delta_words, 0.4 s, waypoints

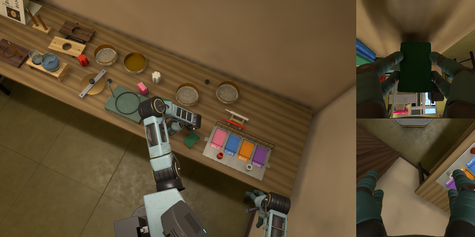R 374 1167 75, 0 100 0, -23 0 97, 112, tips 19 -66 131, 19 66 131, -19 66 131, -19 -66 131. L -14 1436 539, -67 73 16, -23 0 -97, 39, tips 19 28 131, 19 -27 131, -19 -33 131, -19 33 131. Base. Camera 2283, 4 93 38, 100 -4 0

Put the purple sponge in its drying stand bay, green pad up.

R right 0 tipaway 0 L up 31 near 1 tipaway 0 open 5t500502500i500497500m500506499r500495499 B500500500
